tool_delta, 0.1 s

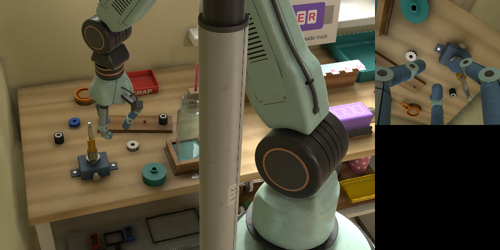R -133 750 845, 0 100 1, -97 0 -24, 39, tips 0 -28 146, 23 14 147, -24 13 146. Base. Camera 889, 3 66 75, 100 -5 0

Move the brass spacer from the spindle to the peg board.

R502530466500501500501t500500500i500500500m500500500 B500500500
